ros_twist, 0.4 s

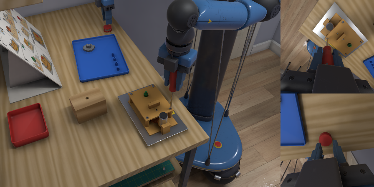R 20 -516 55, 0 0 -100, -69 -72 0, 30. L 466 -85 175, 0 0 -100, -22 -98 0, 27. Base. Camera 1045 14 723, -66 -23 -72, -34 94 0

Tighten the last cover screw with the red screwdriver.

right_twist: {linear: {x: 0.000, y: 0.000, z: 0.000}, angular: {x: 0.00, y: 0.00, z: 0.00}}
right_gripper: {position: 0.030}
left_twist: {linear: {x: 0.000, y: 0.000, z: 0.000}, angular: {x: 0.01, y: 0.00, z: -2.10}}
left_gripper: {position: 0.000}
cmd_vel: {linear: {x: 0.000, y: 0.000}, angular: {z: 0.000}}
